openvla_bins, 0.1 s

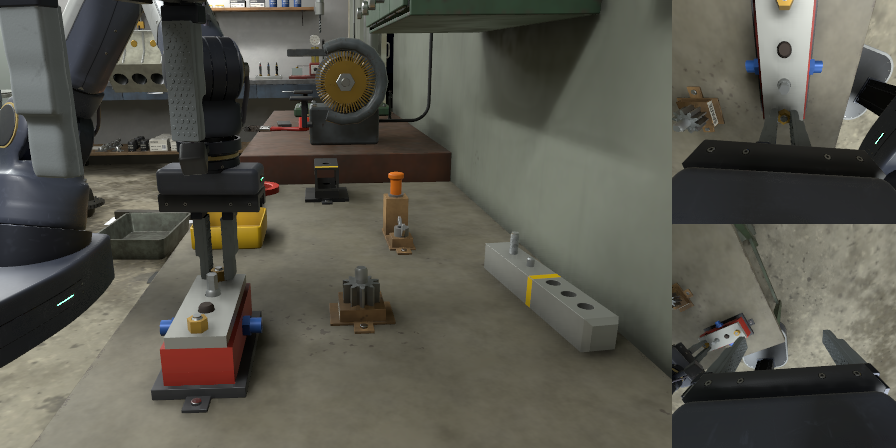R -114 -50 314, 1 96 29, -26 28 -93, 110. L -138 51 657, 1 96 28, -100 0 5, 16. Camera 313, -1 -96 -28

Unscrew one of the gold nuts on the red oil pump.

128 128 128 128 128 128 255 128 128 128 127 86 115 0
